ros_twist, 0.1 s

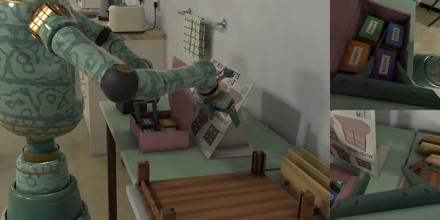R 569 -285 943, 50 33 -80, 55 -84 0, 88. L 394 55 842, -2 -59 -80, -100 0 3, 55. Base. Camera 41 -1600 1412, 24 92 -30, 97 -24 1

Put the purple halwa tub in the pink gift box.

right_twist: {linear: {x: 0.000, y: 0.000, z: 0.000}, angular: {x: 0.00, y: 0.00, z: 0.00}}
right_gripper: {position: 0.088}
left_twist: {linear: {x: 0.000, y: 0.002, z: -0.026}, angular: {x: 0.00, y: 0.00, z: 0.00}}
left_gripper: {position: 0.070}
cmd_vel: {linear: {x: 0.000, y: 0.000}, angular: {z: 0.00}}
